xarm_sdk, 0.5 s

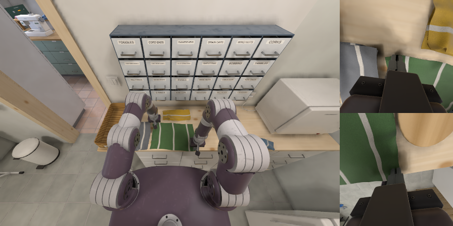R 336 -184 14, 0 0 -100, -1 -100 0, 4. L 549 120 16, 17 0 -99, 0 -100 0, 6. Base. Head 0 52. Camera 17 0 829, 62 0 -78, 0 -100 0
right.set_servo_cartesian([335.9, -183.5, 13.7, 180.0, 0.0, -0.4])
right.set_gripper_position(34)
left.set_servo_cartesian([548.8, 119.9, 15.6, 179.8, -9.7, 0.1])
left.set_gripper_position(54)
base.move(0.0, 0.0, 0.0)
head.move(0.0, 51.5)

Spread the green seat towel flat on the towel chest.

right.set_servo_cartesian([332.1, -193.6, 11.9, 180.0, 0.1, -0.4])
right.set_gripper_position(63)
left.set_servo_cartesian([547.8, 119.8, 12.7, 179.8, -9.6, -0.1])
left.set_gripper_position(72)
base.move(0.0, -0.1, 0.0)
